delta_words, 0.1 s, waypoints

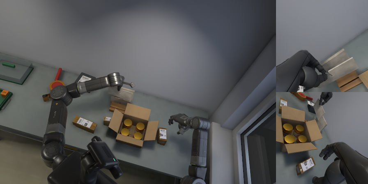R 405 1126 664, 0 100 0, -53 0 85, 55, tips 15 12 125, 24 82 126, 6 82 126, -10 40 66, -21 39 59. L 63 1136 926, 0 100 0, -22 0 -98, 0, tips 15 -40 125, 16 -54 126, 6 -44 63, -10 -42 56, -22 -41 51. Base. Camera 1387, 13 77 62, 99 -16 0

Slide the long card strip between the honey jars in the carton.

R right 1 tipaway 0 open 1t500500500i500500500m500500500r500501499l500500500 L right 52 up 9 near 95 cw 1t501490497i501510497m500499500r499498499l500500500 B500500500
